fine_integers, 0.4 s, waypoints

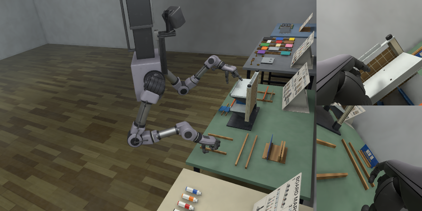R 351 -303 85, 27 -12 -96, 96 12 25, 30, tips 16 16 108, 24 77 110, 5 43 74, -11 40 66, -27 38 59. L 624 228 294, 33 -21 -92, -77 50 -39, 71, tips 15 12 123, 26 -104 125, 5 -44 77, -11 -40 66, -27 -37 59. Base. Camera 104 -1474 1095, -4 87 -49, 99 -1 -10
35126,-30301,8535,19151,21215,1361,2978,1561,1557,10837,2368,7725,10955,500,4345,7415,-1134,4037,6561,-2703,3752,5933,62389,22771,29372,-13834,25560,-5158,7086,1541,1177,12309,2582,-10445,12478,500,-4374,7688,-1132,-4019,6562,-2698,-3730,5919,0,0,0

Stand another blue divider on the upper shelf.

35133,-30304,8566,19149,21214,1363,2950,1549,1497,10793,2406,7739,11000,500,4346,7425,-1140,4047,6544,-2717,3793,5931,61760,23353,29475,-14463,25271,-5282,6074,1545,469,12461,2575,-9934,12597,500,-4338,7390,-1149,-4017,6573,-2733,-3766,5891,8,8,-1
